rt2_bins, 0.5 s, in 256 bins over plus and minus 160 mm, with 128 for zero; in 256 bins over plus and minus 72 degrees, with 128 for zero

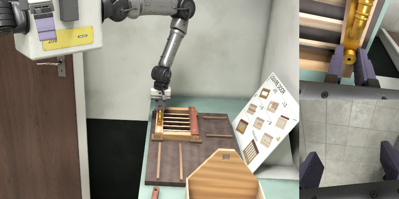R 502 -251 631, 13 6 -99, 93 -36 10, 94. L 88 461 84, 0 1 -100, -64 -76 -1, 21. Base. Camera 1348 -591 840, -72 56 -40, 61 79 2

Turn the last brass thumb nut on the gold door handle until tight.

0 128 128 128 128 128 128 0 128 128 128 128 128 145 157 128 128 128
